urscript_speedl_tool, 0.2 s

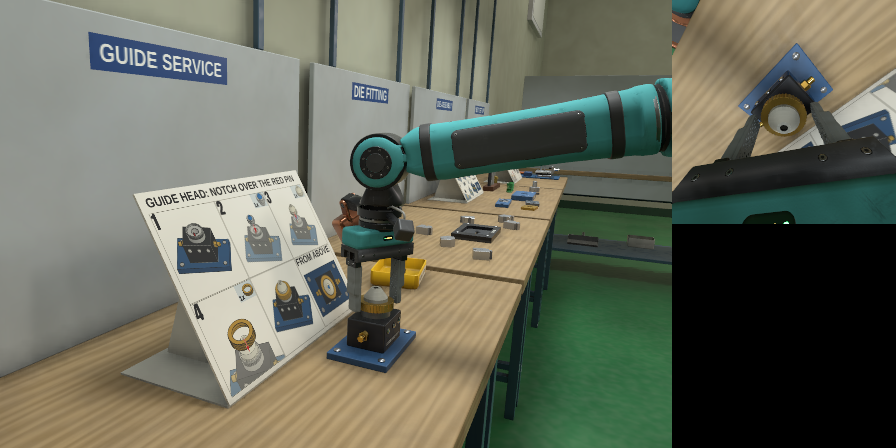R 72 283 801, 0 100 0, -83 0 -55, 72. Camera 368, 1 20 98, 100 -3 0

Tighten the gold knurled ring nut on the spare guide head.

speedl(in_tool([-0.001, 0.000, -0.060, 0.00, 0.00, 0.00]), a=5)
rq_move(88)
